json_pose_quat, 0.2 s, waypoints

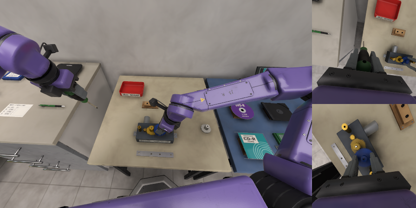R 363 -68 82, 16 26 -95, 86 -52 0, 36. L 460 235 254, 30 -7 -95, -20 -98 0, 35. Base. Head -8 52. Camera 124 -11 574, 61 -9 -79, -15 -99 0
{"right": {"position": [0.363, -0.068, 0.082], "rotation": [0.076, -0.860, -0.486, -0.136], "gripper": 0.036}, "left": {"position": [0.460, 0.235, 0.254], "rotation": [0.018, 0.983, -0.098, 0.157], "gripper": 0.035}, "base": [0.000, 0.000, 0.000], "head": [-0.146, 0.908]}

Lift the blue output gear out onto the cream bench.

{"right": {"gripper": 0.000}, "left": {"gripper": 0.025}}
